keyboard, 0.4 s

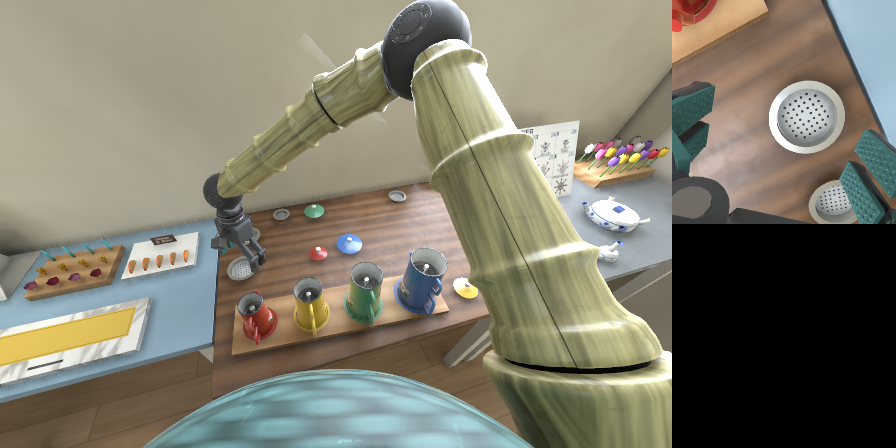R -273 596 451, -4 100 -8, -86 1 52, 112. Base. Camera 1489, 0 71 70, 100 0 0

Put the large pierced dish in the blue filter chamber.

> a23 f51 w16 i4 q3 l2
